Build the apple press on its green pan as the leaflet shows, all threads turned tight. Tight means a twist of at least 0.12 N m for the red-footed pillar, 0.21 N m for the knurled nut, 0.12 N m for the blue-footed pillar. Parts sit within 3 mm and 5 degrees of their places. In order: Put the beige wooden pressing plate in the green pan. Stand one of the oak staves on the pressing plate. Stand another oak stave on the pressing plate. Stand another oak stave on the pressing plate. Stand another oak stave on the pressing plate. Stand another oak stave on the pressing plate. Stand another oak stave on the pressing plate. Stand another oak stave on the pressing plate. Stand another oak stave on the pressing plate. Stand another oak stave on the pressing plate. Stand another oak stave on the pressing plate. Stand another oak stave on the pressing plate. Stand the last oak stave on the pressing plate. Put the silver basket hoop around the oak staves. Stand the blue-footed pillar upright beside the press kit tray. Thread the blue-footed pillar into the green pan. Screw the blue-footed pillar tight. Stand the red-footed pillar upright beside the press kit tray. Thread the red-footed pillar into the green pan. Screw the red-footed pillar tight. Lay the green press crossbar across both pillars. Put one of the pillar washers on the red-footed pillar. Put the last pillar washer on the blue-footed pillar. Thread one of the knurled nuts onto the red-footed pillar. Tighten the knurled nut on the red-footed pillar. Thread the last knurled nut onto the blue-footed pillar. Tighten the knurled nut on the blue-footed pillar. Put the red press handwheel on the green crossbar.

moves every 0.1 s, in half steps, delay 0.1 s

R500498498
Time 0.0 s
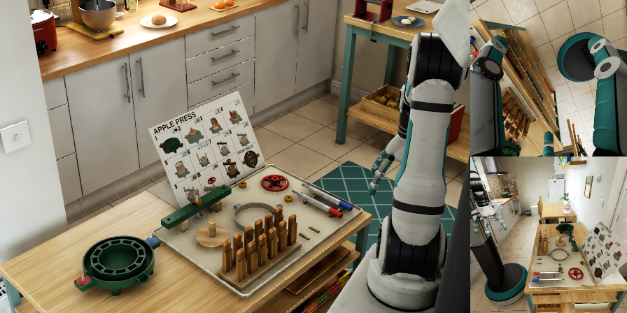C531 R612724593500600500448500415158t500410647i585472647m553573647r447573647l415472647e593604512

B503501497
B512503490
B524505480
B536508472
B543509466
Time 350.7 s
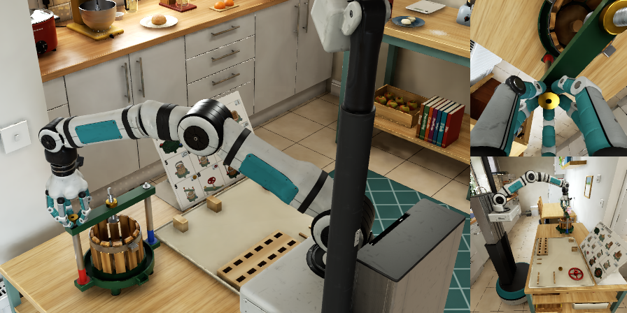C531 R395741576500600500538500408023t500480646i519494646m512516647r489516646l481494647e487653541

R504496500500608502500
R504496500500606500500m490489493
R504496500500606500500
R504496500500608500500
R504496500500608500500
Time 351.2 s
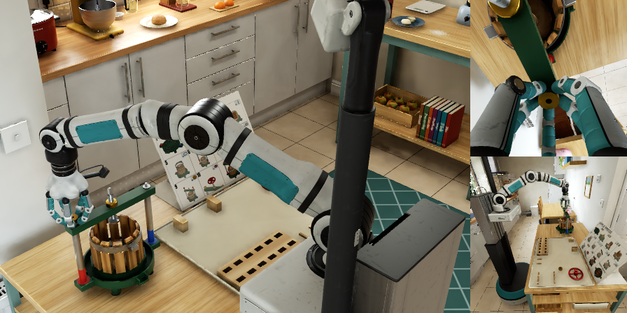C531 R395741576500600500443500418023t500480646i519494646m512516647r489516647l481494647e488653541

R504496500498608500500
R504496500498606500500
R504496500500606500500
R504496498500608500500
R504496498500608500500m489490493
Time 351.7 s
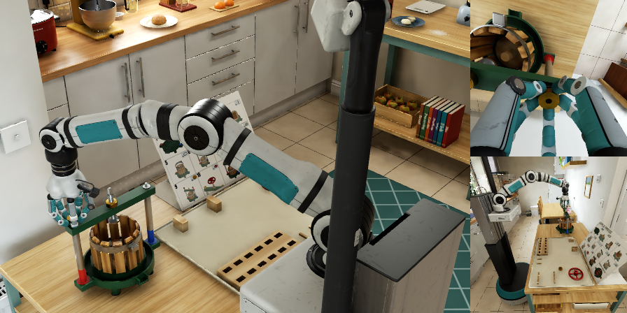C531 R395741576500600500400500504023t500480646i519494646m512516647r489516646l481494647e488653541

R504496500500606500500
R504496500500606500500
R504496500500608500500
R504496500500608500500
R504496500500608502500
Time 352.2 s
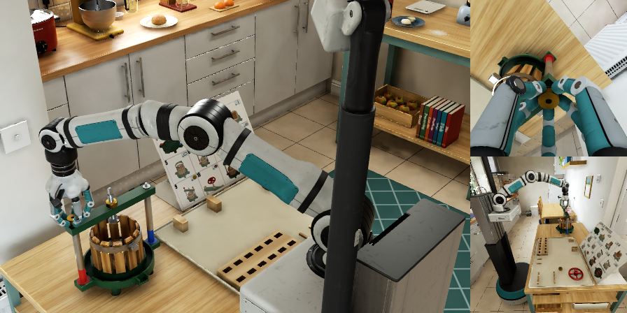C531 R395741576500600500449500586023t500480646i519494646m512516647r489515646l481493647e487653541

R504496500500608502500
R504496498500606500500
R504496500500606500500
R502496500500608500500
R504496500500608500500
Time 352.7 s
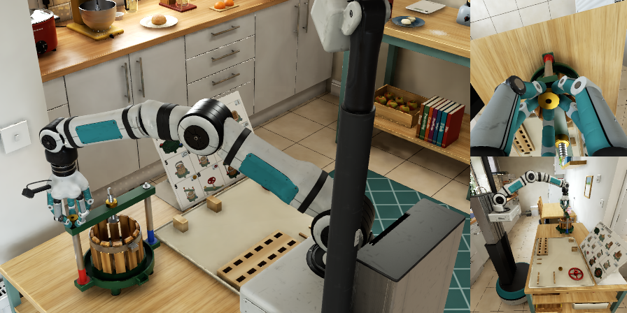C531 R395741576500600500545500589023t500480646i519494646m512516647r489515647l481493647e488653541

R504496500500606500500
R504496500500606500500
R504496500500608500500
R504496500502608500500
R504496500502584500500
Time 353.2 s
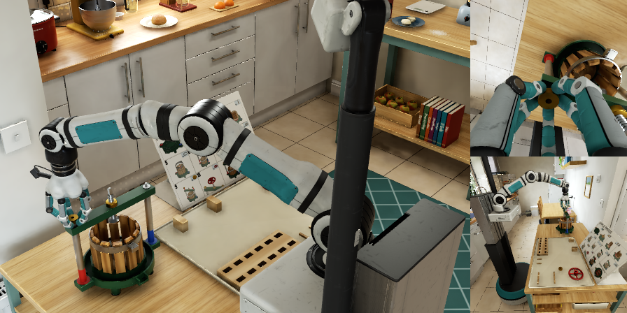C531 R395741576500600500599500510023t500480646i519494646m512516647r488515647l481493647e487653541

R504496500500540502500
R504496500500510502500i489502495r508491494
hold
hold
R504496500500498500500t500504498i494501497m495495497r504495497l507502497
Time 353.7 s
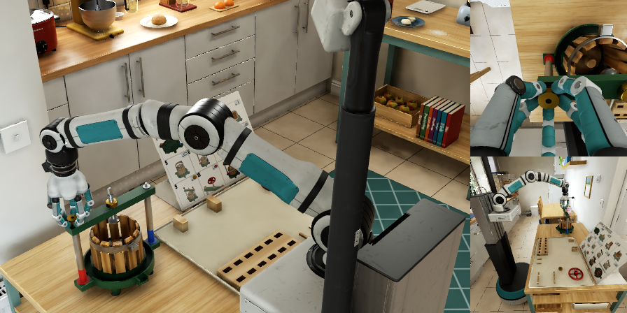C531 R395741576500600500598500482023t500480646i519494646m511516647r489516647l481493647e488653541

R504496500500494500500t500499500i500501500m500499500r500499500l501500500
R504496500500488500500i501500500m500501500r500501500l499500500
R504498500500476500500m500501500r500501500
R504498500500444500500t500500499i500499499m501501499r500501499l500500499
R504498500500414500500t500499499i501499499l499500499
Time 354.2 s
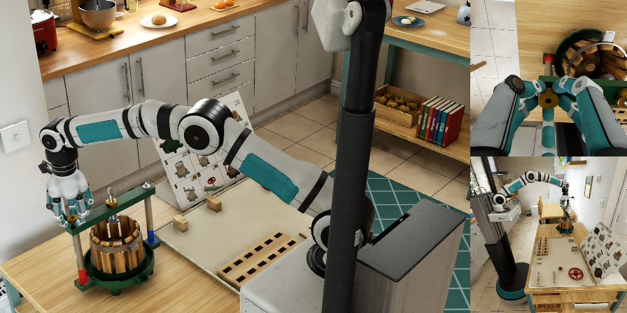C531 R395741576500600500600500498027t500479647i521494647m512518648r487517647l479493648e488653541

R504498498500400500500t500496500i504498500m503503500r499503499l496499500
R504498498500396500500t500496500i503499500r498503499
R504498498500396500500r498503500l497499500
R502498500500396500500t500499500
R502498500500396502500m500501499
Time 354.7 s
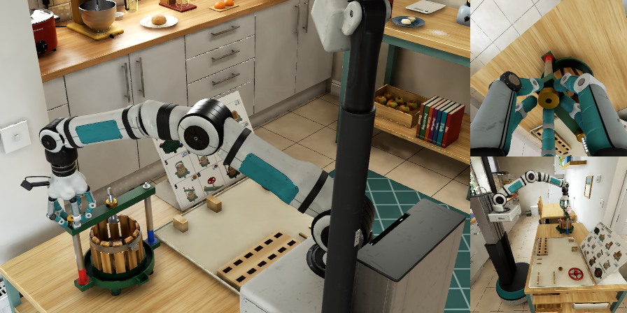C531 R395741576500600500561500579035t500474646i524493646m515520647r485520646l475492647e487653541

R504496500500396502500
R504496500500396500500l501500499
R504498500500396500500
R504498500500398500500
R504496500500398500500
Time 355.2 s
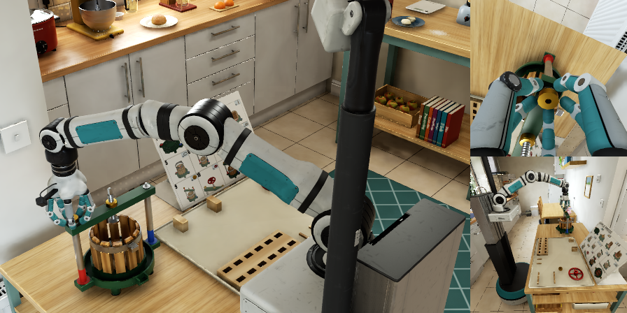C531 R395741576500600500469500595036t500474646i524493646m515521646r485521646l476492646e488653541

R504498498500396500500
R504498498500396500500
R504498500500396500500
R504496500500396500500
R504498500500396500500
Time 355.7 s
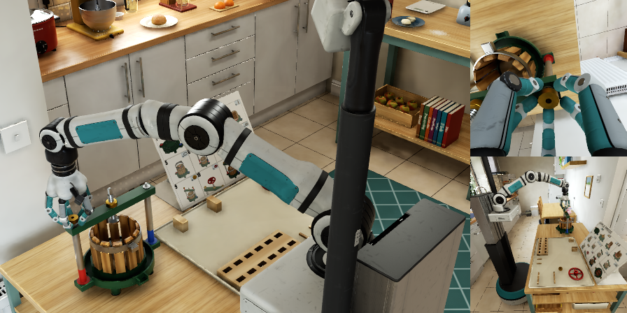C531 R395741576500600500404500528036t500474646i524493646m515521646r485521646l476492646e488653541

R504498500500396500500
R504498500500396500500
R502496500500398500500
R502496498500398502500
R504498498500396502500
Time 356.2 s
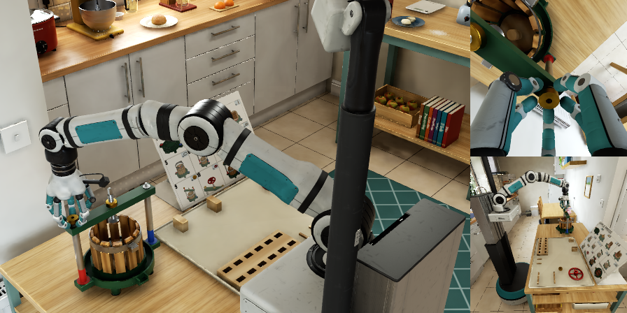C531 R395741576500600500422500437036t500474646i524493646m515521646r485521646l476492646e487653541

R504498500500396500500
R504498500502396500500
R504498500500396500500
R504496500500396500500
R504498500500396500500
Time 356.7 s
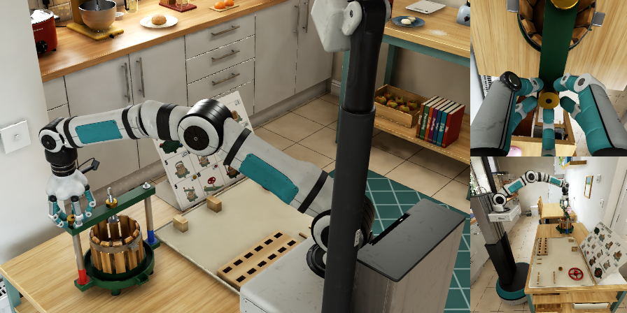C531 R395741576500600500508500400036t500474646i524493646m515521646r485521646l476492646e487653541

R504496498500396502500
R504496498500396502500
R504496500500406500500
R504498500500444500500
hold
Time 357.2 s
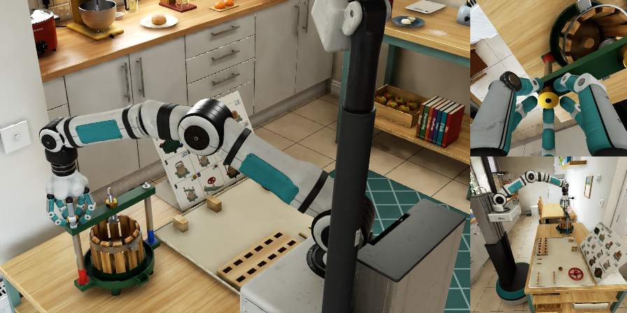C531 R395741576500600500583500444036t500474646i524493646m515521646r485521646l476492646e488653541

hold
R504498500
R504498500500500500500
Rl499500500
R504498500500502500500t500503500i497501500m498497500r502498500l502501500
R504498500500504500500t500504500m498496500r503497500l504502500
R504498500500506500500t500504500i496501500m498496500r503497500
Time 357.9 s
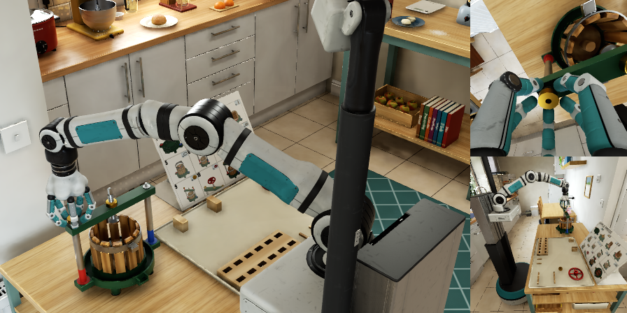C531 R395741576500600500584500446035t500475646i523493646m514521647r485520646l476492646e487653541

R502496498500508500500t500504500i496501500m497496500r503496500l504501500
R502496498500516502500t500504500i496501500m497496500r502496500l504501500
R504498500500526502500t500499500i501500500m500499500r499500500l504501500
R504498500500550500500t500502499i498501499m498497498r501497498l502500499
R504498500500580500500t500505498i493503497m495494496r504493496l506502497
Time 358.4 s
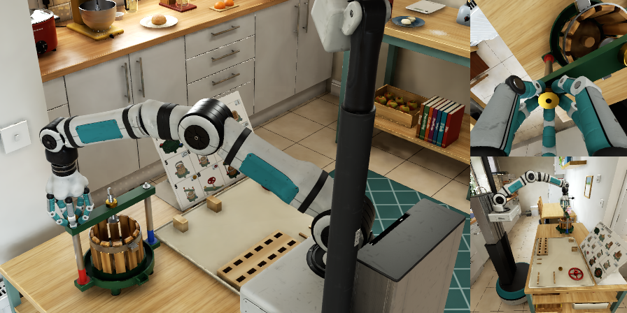C531 R395741576500600500577500436027t500478647i520493647m512517648r488518647l480494647e488653541

R504498500500600500500t500508497i490504495m493491495r506491495l509503495
R504498500500606500500i489504495m492491495r507490495l510503495
R504498500500608500500t500508496i488504494m492490494r507489494l512503494
R504498500500608500500m492490493
R504498500500608500500i489505494r507489494l512502494
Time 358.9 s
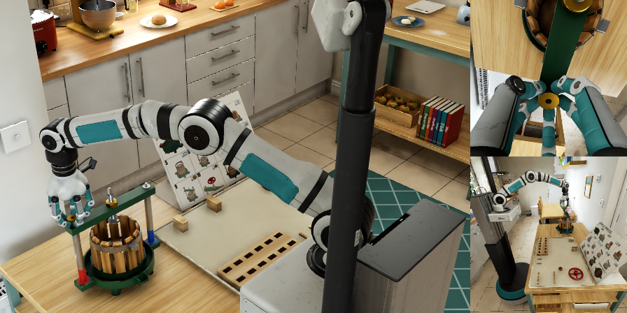C531 R395741576500600500499500400024t500480646i519493646m512515647r488517646l481495646e488653541

R504496500500608500500
R504496500500606500500
R504498500500606500500
R504498500500608500500
R504496500500608500500
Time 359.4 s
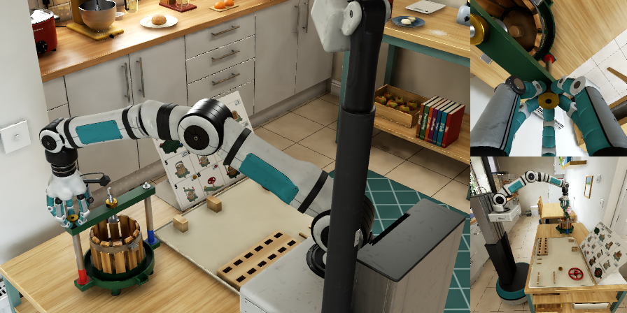C531 R395741576500600500416500447024t500480646i519493646m512515646r488517646l481495646e488653541

R504496500500606500500
R504498500500606500500
R504498500500608502500
R504496500500608502500
R504496500500608500500
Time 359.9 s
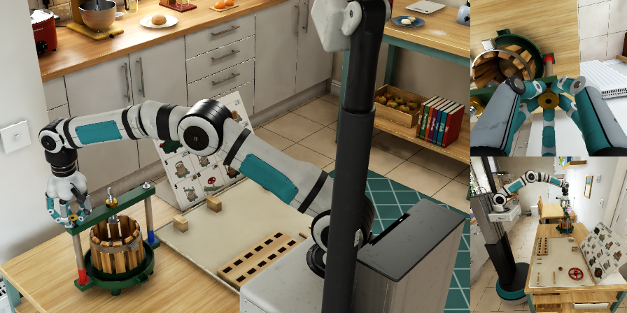C531 R395741576500600500409500542024t500480646i519493646m512515646r488517646l481495646e488653541

R504498500500606500500
R504498500500606500500
R504496500500608502500
R504496500500608502500i489506494m492491494
R504498500500608500500
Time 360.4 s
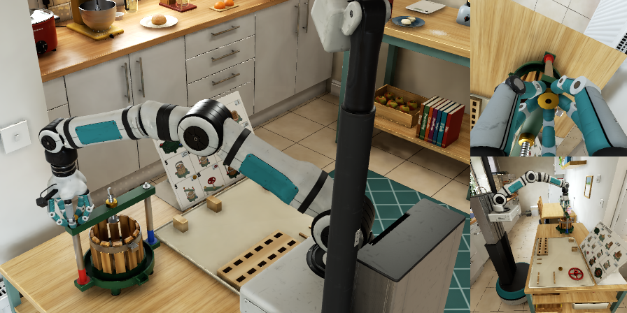C531 R395741576500600500487500599024t500480646i519493646m512515646r488517646l481494646e487653541

R504498500500606500500
R504496498500606500500
R504496498500608500500
R504498500500608500500
R504498500500606502500
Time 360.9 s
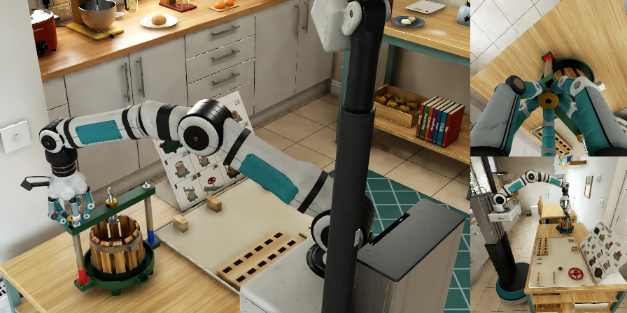C531 R395741576500600500576500565024t500480646i519493646m512515646r488517646l481494646e487653541

R504496500500606500500
R504498500500600500500
R502498500502564500500
hold
R504496498500504500500i491506495m494492496r507491495l509501496
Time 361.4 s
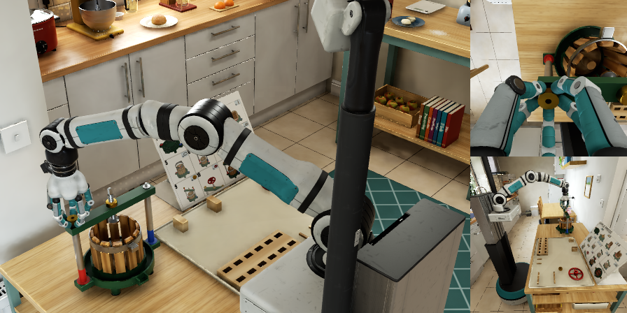C531 R395742576500600500599500484024t500480646i519493646m511515646r488517646l481494646e487653541

Rt500506497i493505496m495493496r506493496l508501496
R504498500
hold
Ri492505496
hold
R506498501
hold
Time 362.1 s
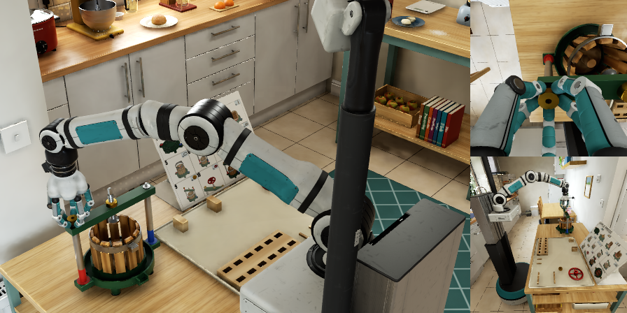C531 R395741576500600500598500482024t500480646i519494646m512516647r488517647l481494646e487653541

hold
R506498501500498500500t500505498i494504497m496495497r505494497l506501498
R506498501500494500500t500502499i498501499m499498499r502498499l502500499
R506498501500488500500t500499500i501500500m500501500r500501500l499500500
R506498501500476500500m501501500r500501500
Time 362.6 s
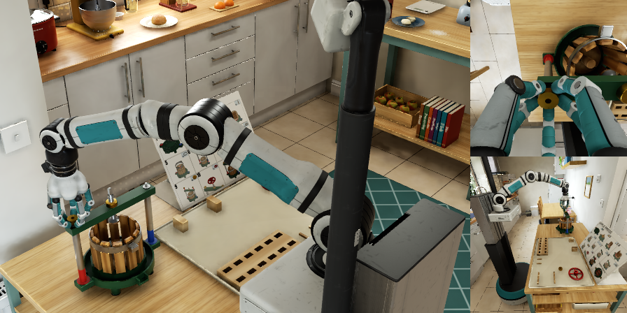C531 R395741576500600500599500485026t500479647i520493647m512516647r488517647l480493647e488653541

R504498500500444500500i501500500r500501500
R504498500500414500500t500500499i501500500m501501500r499501500l500500499
R504498498500400500500t500498499i503499500m502502500r498503500l498500499
R504496500500396500500t500497499i503499500m502503500l497500499
R504496500500396502500m502502500
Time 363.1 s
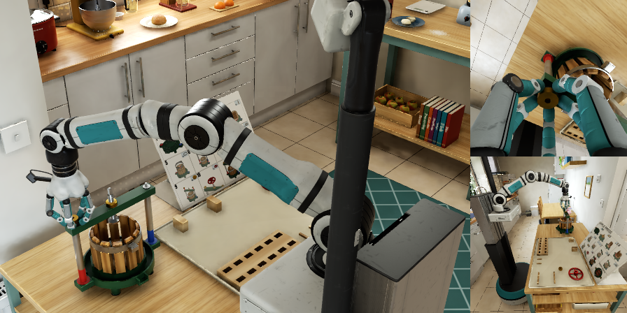C531 R395742576500600500587500550031t500476646i522493647m513518647r486519647l478493646e488653541

R504498500500396502500t500499500m501502500r499501500l499500500
R504498500500396500500m501501500
R502498500500396500500i501500500l500500501
R502498500500396500500
R504496500500396500500
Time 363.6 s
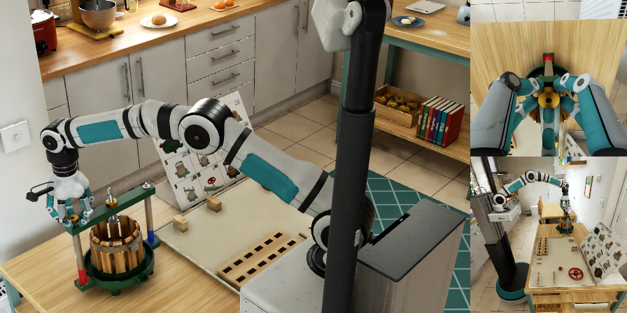C531 R395742577500600500507500600035t500475646i524492647m515520647r485521647l476493647e488653541

R504496498500398500500
R504496498500398500500
R504498500500396500500
R504498500500396500500
R504498500500396500500
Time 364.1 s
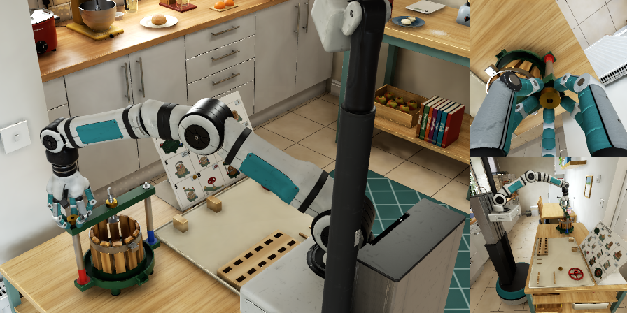C531 R395741577500600500422500563035t500475646i524492647m515520647r485521647l476493647e488653541

R504498500500396500500
R504498500500396500500
R504498500500396500500
R502496498500396500500
R502496498500396500500
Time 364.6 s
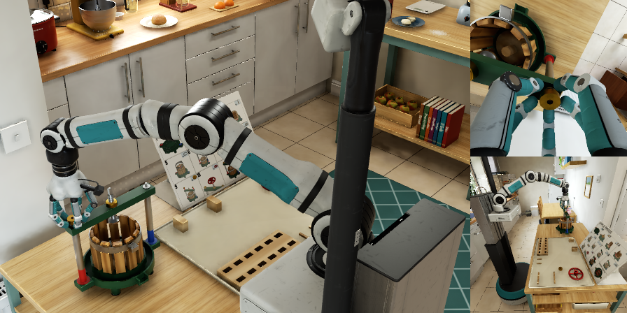C531 R395741577500600500404500471035t500475646i524492647m515520647r485521647l476493647e488653541

R504498500500398500500
R504498500500398500500
R504498500500396502500
R504498498500396502500
R504496500500396500500
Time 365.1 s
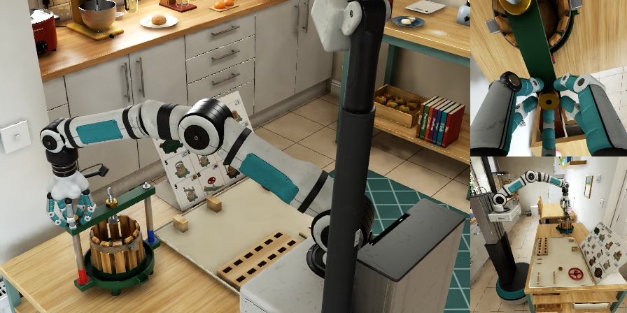C531 R395742577500600500470500405035t500475646i524492647m515520647r485521647l476493647e488653541

R504496500500396500500
R504498500500396500500
R504498500500396500500
R504498500500396502500
R504498498500406502500
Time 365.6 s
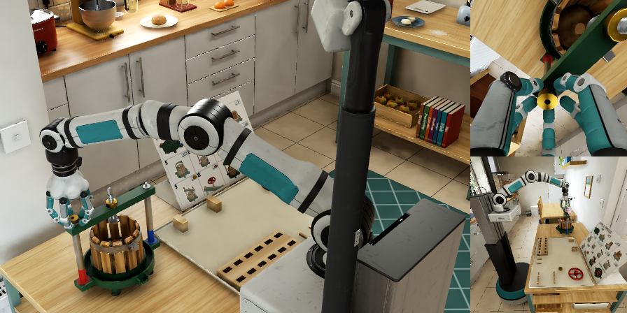C531 R395741577500600500562500421035t500475646i524492647m515520647r485521647l476493647e488653541

R504496500500444500500
hold
hold
hold
R504498498500502502500t500501501i498500500m498498500r501498500l503500500
R504498498500504502500t500504501i495501500m497496500r503495500l506501500
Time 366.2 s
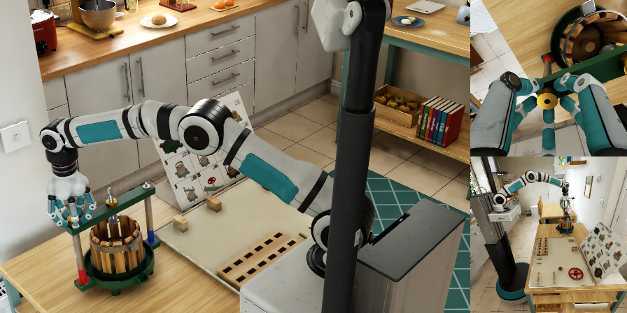C531 R395741577500600500585500447035t500475646i524492647m515520647r485521647l476493647e488653541

R504498500500508500500t500504500m497496500
R504498500500512500500t500506500i495502500m497496500r503495500l501500500
R504498500500520500500t500501500i495502500m496495500r504495500l500500499
R504498500500532500500i495502500m499499500r501499500
R504498500500562500500t500505498i496502498m497496497r503495497l508503497
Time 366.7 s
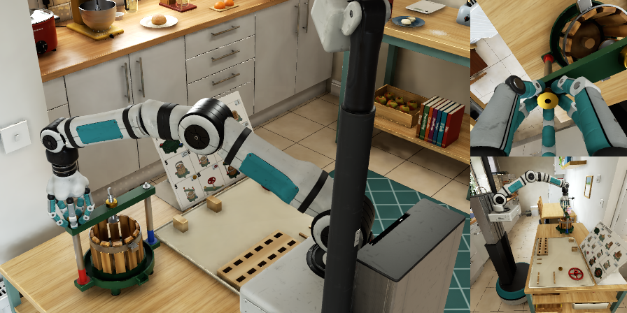C531 R395741576500600500579500439026t500478648i519494647m512516648r488517648l478493648e488653541

R504498500500592500500t500509496i493503495m494493494r506491494l512504495
R504498500500604500500t500510495i491503494m492491494r507488493l514504494
R504498500500606500500i490504493m492490493r507487492
R504496500500608500500t500509495m491490493r506486492l514503493
R504496500500608500500i490504494
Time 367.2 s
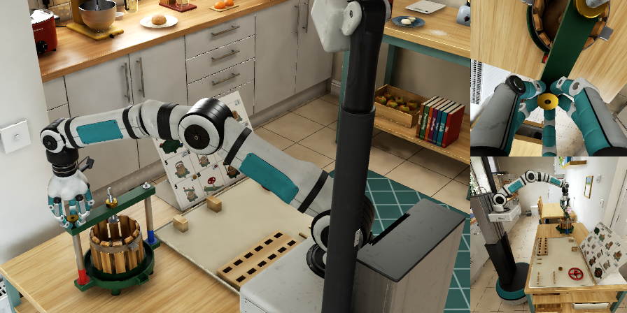C531 R395742576500600500511500401024t500480647i517494646m512515647r490517647l480494647e488653541

R504496500500606500500
R504496502500606500500l513503494
R504496502500608500500
R504496502500608498500
R504496502500608498500
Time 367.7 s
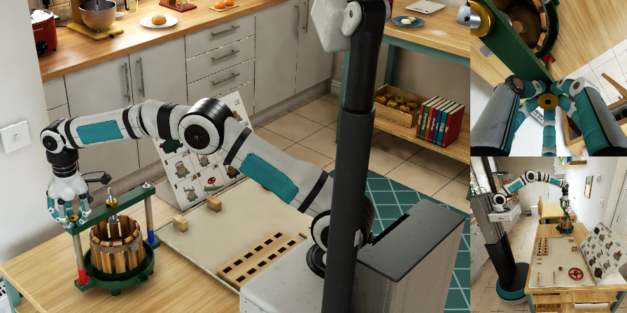C531 R395742576499600500422500437024t500480646i517494646m512515647r490517647l480494647e488652541

R506496503500608500500i490505495r505485492l513502494
R506496503500606500500
R506496503500606500500
R506496503500608500500
R506496503500608500500
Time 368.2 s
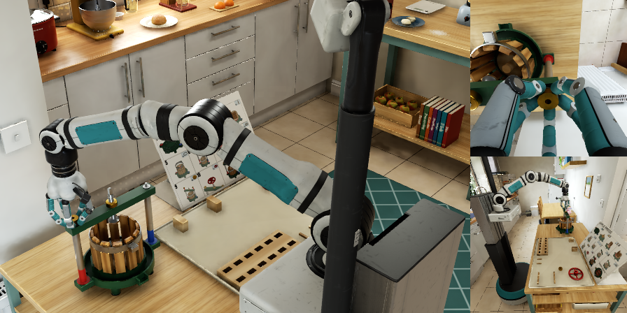C531 R395742576500600500405500531024t500479646i518494646m512516647r490517647l481494647e488653541

R508496503500608500500
R508496501500606500500
R508496501500606500500i489505494r504485493
R508496501500608500500
R508496501500608500500
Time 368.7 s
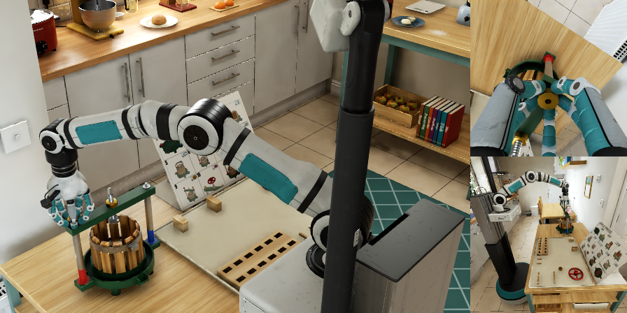C531 R395742576500600500475500597024t500479647i518494646m512515647r490516647l481493647e488653541

R506496501500608500500
R506496501500606500500l511504495
R506496501500606500500
R506496499500608500500
R506496499500608500500
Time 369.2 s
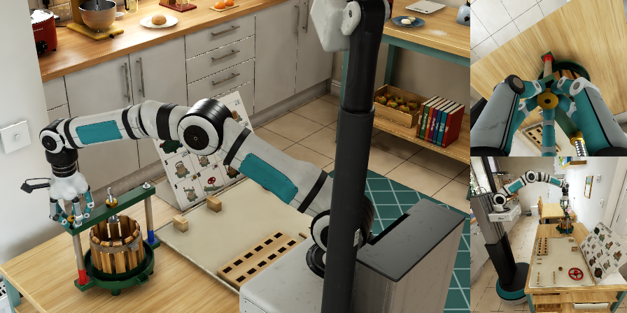C531 R395742577500600500568500573024t500479647i518494646m512515646r489516647l481493647e488653541

R506496499500606500500
R506496499500606500500
R504496498500588500500
R504496500500546500500m491491494r504486492l512505494
hold
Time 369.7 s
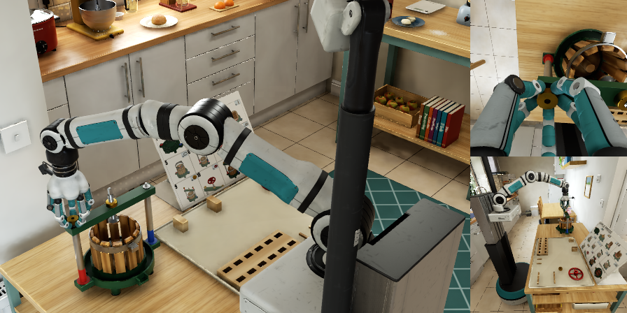C531 R395742577500600500599500488024t500479647i518494646m511515646r489516647l480493647e488653541

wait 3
R504496498i490503494m492491494r505485492
hold
R504494498
hold
hold
Rt500506498i494502497m496495497r503492496l507503497
R504494498500496500500t500501500i499500500m500499500r500499500l501500500
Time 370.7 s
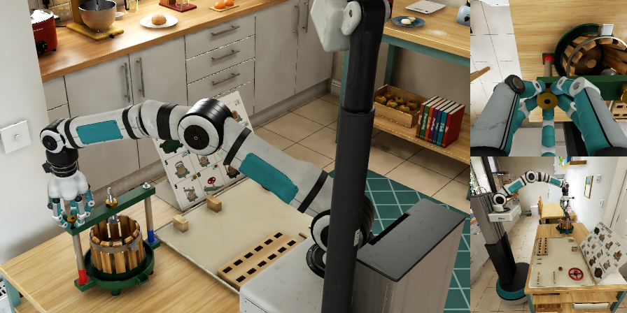C531 R395742577500600500598500483024t500479647i517494646m511516647r488515647l480493647e488653541

R504496498500488500500t500499500i501500500m500501500r499500500l499500500
R504496498500476500500m500501500r499500500
R504498500500444500500t500499499i500500499r499501499l499500499
R504498500500412500500i500499499m500501499
R504498500500396502500t500497500i502498499m502502499r498503500l496499500
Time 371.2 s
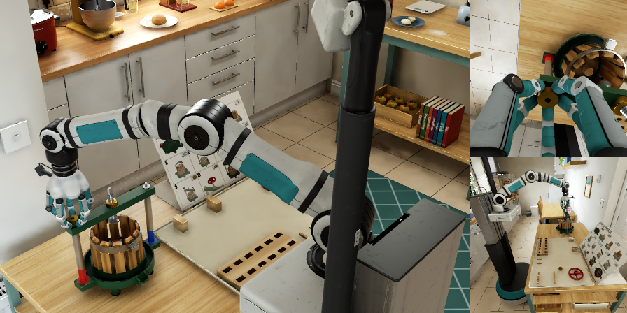C531 R395741576500600500599500514028t500477647i520494647m512517647r487516647l478492647e488653541

R504498500500394502500i502498499
R504498500500394500500t500499500l498500500
R504498500500394500500i502500501m502502501r499502500l499500500
R502498500500394500500l500501500
R504496500500394500500m501501500
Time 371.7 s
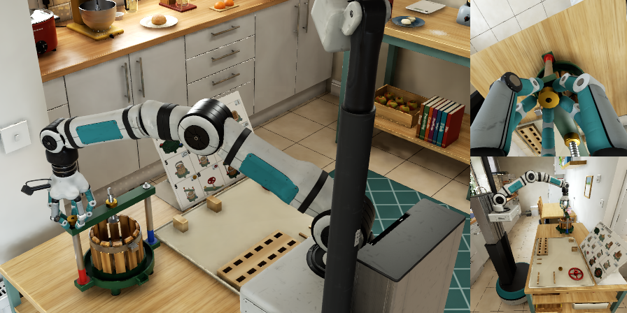C531 R395742576500600500543500590034t500475647i523492646m514520647r485520647l475491647e488653541

R504496498500394500500r500501500
R504498500500394502500
R504498500500394502500i501500500l500500499
R504498500500394500500
R504496500500394500500
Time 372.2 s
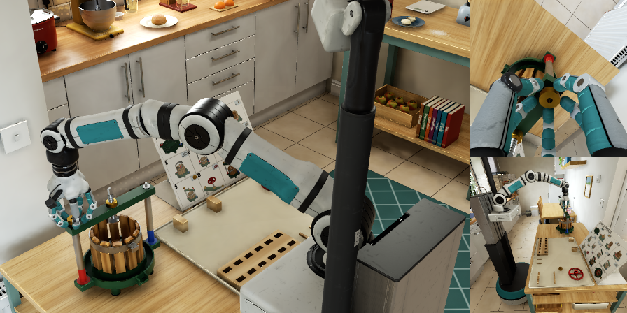C531 R395741577500600500448500585035t500475647i524492647m515520646r485521647l476492647e488653541

R504498500500394500500
R504498500500394500500
R504498498500394500500
R502496498500394500500
R502496500500394500500
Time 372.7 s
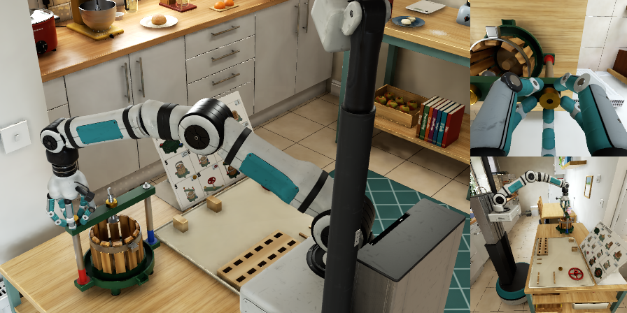C531 R395742576500600500400500503035t500475647i524492647m515520646r485521647l475492646e488653541

R504498500500394500500
R504498500500394500500
R504498500500394502500
R504498498500394502500
R504496500500394500500
